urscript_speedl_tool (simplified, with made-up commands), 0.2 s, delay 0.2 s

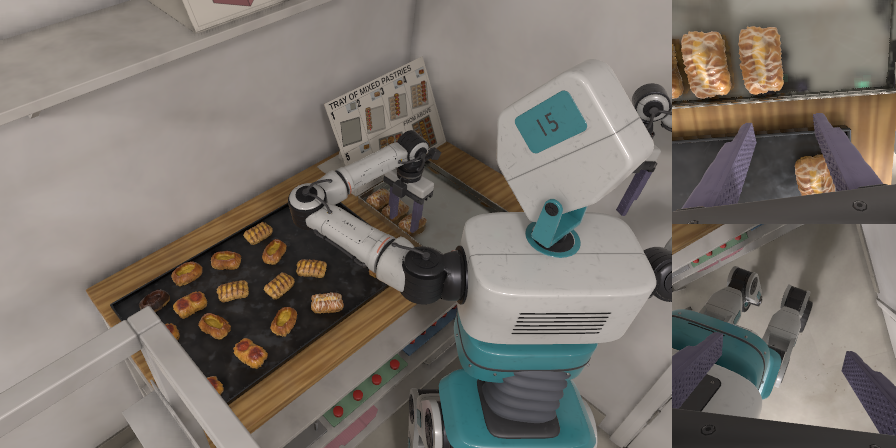R 585 868 896, -13 98 -15, 98 16 16, 128. L 190 1091 1079, 1 100 1, 71 0 -71, 63. Base. Camera 1183, 0 72 70, 100 0 0

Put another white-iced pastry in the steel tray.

right: speedl(in_tool([0.000, 0.000, 0.000, 0.00, 0.00, 0.00]), a=5)
right: rq_move(0)
left: speedl(in_tool([-0.206, 0.044, 0.040, 0.00, 0.00, -0.17]), a=5)
left: rq_move(130)
set_base([0.000, 0.000, 0.00])
